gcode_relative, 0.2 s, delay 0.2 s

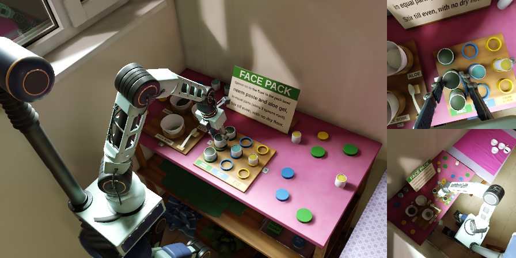R 464 -83 61, 21 -1 -98, 0 -100 1, 46. Base. Camera -272 -727 1146, 47 51 -72, 62 -77 -13

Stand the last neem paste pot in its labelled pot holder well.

G91 G1 X-0.1 Y0.1 Z-5.0 A0.0 B0.0 C0.0 S42.6
